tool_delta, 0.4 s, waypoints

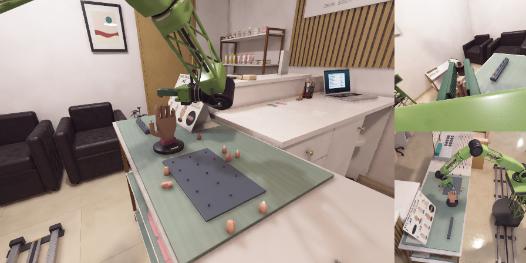R -151 109 687, -96 0 27, 27 0 96, 17. Base. Camera 362, -1 37 93, 100 3 0

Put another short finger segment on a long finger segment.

R497500500500500500483 B500500500
